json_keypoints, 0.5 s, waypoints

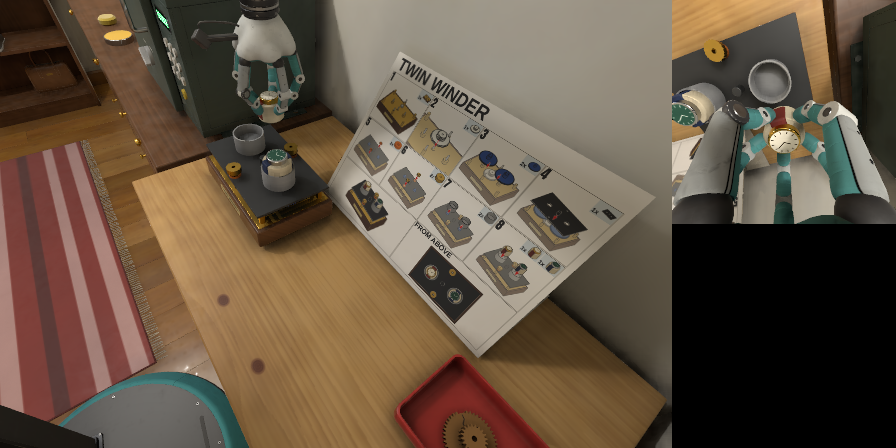R 568 344 165, 1 0 -100, 89 45 1, 43, tips 0 -30 147, 29 -9 146, 17 24 147, -17 23 146, -28 -9 146. Camera 396 -240 505, 33 57 -76, 89 -45 5
{"arm": {"points": [567.1, 343.6, 285.3, 540.4, 329.9, 165.0, 596.6, 358.4, 165.7], "thumb": [0.0, -30.4, 146.8], "index": [29.3, -9.3, 146.4], "middle": [17.1, 24.0, 146.8], "ring": [-17.2, 23.0, 146.3], "little": [-27.9, -8.7, 145.8]}}

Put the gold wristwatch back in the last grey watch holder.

{"arm": {"points": [515.3, 333.5, 276.1, 493.7, 322.9, 156.0, 537.6, 344.2, 156.1], "thumb": [0.0, -16.2, 140.8], "index": [12.2, -3.5, 138.4], "middle": [4.8, 6.7, 137.1], "ring": [-5.8, 8.1, 137.9], "little": [-12.0, -3.3, 138.5]}}
